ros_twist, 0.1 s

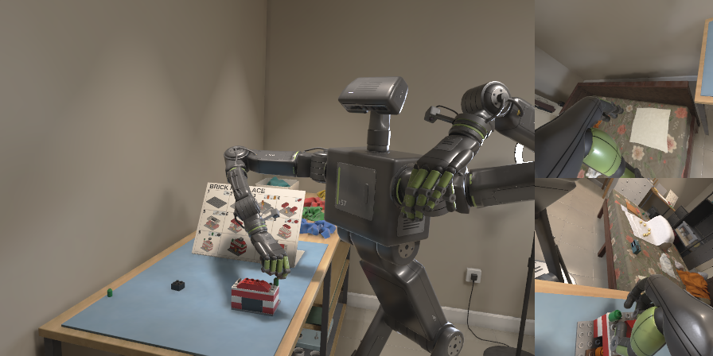R 300 -96 901, 0 3 -100, -24 97 3, 11, tips 18 28 106, 17 66 108, 7 42 70, -10 41 61, -22 40 55. L 276 403 1228, 0 0 -100, -100 0 0, 96, tips 15 12 123, 21 -106 124, 4 -106 125, -13 -107 122, -28 -104 102. Base. Camera 909 902 1410, -49 -85 -18, -87 50 3

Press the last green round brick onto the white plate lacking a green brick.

right_twist: {linear: {x: 0.104, y: -0.077, z: 0.058}, angular: {x: 0.00, y: -0.01, z: -0.64}}
right_gripper: {position: 0.012}
right_thumb: {thumb_x: 0.000, thumb_y: 0.000, thumb_z: 0.000}
right_index: {index_x: 0.000, index_y: 0.000, index_z: 0.000}
right_middle: {middle_x: -0.010, middle_y: 0.009, middle_z: 0.019}
right_ring: {ring_x: 0.000, ring_y: 0.000, ring_z: 0.000}
right_little: {little_x: 0.000, little_y: 0.000, little_z: 0.000}
left_twist: {linear: {x: 0.000, y: 0.000, z: 0.000}, angular: {x: 0.00, y: 0.00, z: 0.00}}
left_gripper: {position: 0.096}
left_thumb: {thumb_x: 0.000, thumb_y: 0.000, thumb_z: 0.000}
left_index: {index_x: 0.000, index_y: 0.000, index_z: 0.000}
left_middle: {middle_x: 0.000, middle_y: 0.000, middle_z: 0.000}
left_ring: {ring_x: 0.000, ring_y: 0.000, ring_z: 0.000}
left_little: {little_x: 0.000, little_y: 0.000, little_z: 0.000}
cmd_vel: {linear: {x: 0.000, y: 0.000}, angular: {z: 0.00}}
